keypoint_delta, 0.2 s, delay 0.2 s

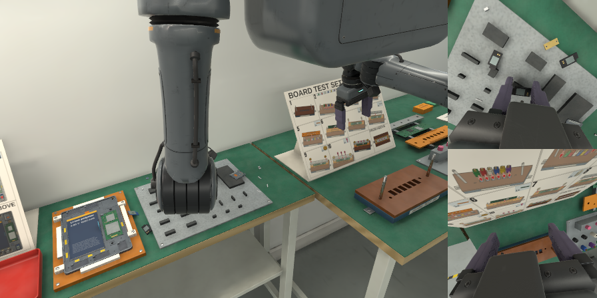R 393 413 881, 18 98 10, 89 -20 42, 94. L -154 547 781, -14 98 11, 62 0 78, 36. Base. Camera 587, -3 49 87, 100 6 0

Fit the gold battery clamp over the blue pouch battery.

R500500500 L528522456496500496502499504 B500500500
